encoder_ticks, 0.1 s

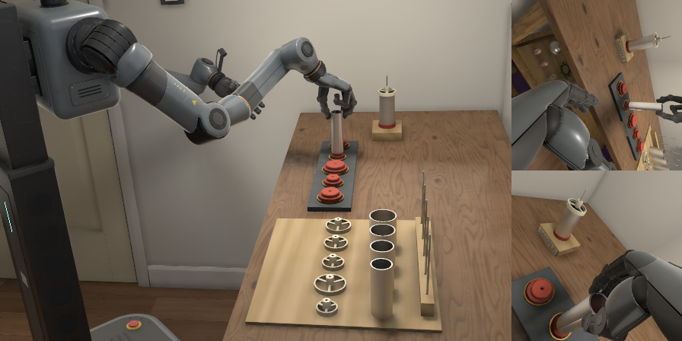R joints 34 18 -15 79 2 -77 42, 705 -253 152, 2 1 -100, 93 -37 1, 27, tips 17 24 123, 25 67 125, 6 69 125, -13 42 57. L joints 42 34 -49 39 -43 67 -161, 632 95 137, -33 -94 3, -68 26 68, 96, tips 17 13 122, 29 -106 123, 6 -107 125, -18 -107 121. Torso joints 680. Base. Camera -513 -1656 821, 50 76 -41, 81 -58 -8
2436,2248,1881,2942,2066,1167,2530,27,17,24,123,25,67,125,6,69,125,-13,42,57,2528,2430,1491,2486,1562,2809,211,96,17,13,122,29,-106,123,6,-107,125,-18,-107,121,680,0,0,2048

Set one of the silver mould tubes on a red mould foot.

2431,2257,1869,2938,2072,1179,2542,12,18,37,121,25,61,123,6,62,122,-13,42,57,2528,2430,1491,2487,1562,2808,212,96,17,13,122,29,-106,123,6,-107,125,-18,-107,121,680,0,0,2048
